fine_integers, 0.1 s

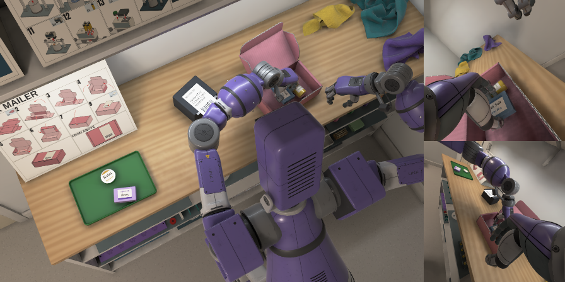R 321 -356 169, 0 0 -100, 76 65 0, 31, tips 15 24 124, 23 70 125, 6 70 125, -10 40 67. L 482 -270 47, -1 0 -100, -13 99 0, 45, tips 14 -17 124, 24 -76 125, 6 -76 125, -10 -43 56. Base. Camera -16 302 1367, 32 -18 -93, -46 -89 1
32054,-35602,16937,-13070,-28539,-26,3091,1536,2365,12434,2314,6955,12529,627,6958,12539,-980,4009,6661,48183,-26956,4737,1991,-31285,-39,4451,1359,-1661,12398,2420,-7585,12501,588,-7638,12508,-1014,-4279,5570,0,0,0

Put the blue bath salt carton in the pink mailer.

32042,-35603,16938,-13068,-28538,-27,3097,1532,2374,12434,2312,6960,12527,626,6921,12543,-980,4010,6652,48185,-26956,3137,1986,-31303,-39,2983,1484,-3869,11908,2249,-6542,12314,550,-6537,12210,-1011,-4240,5593,-2,-8,0
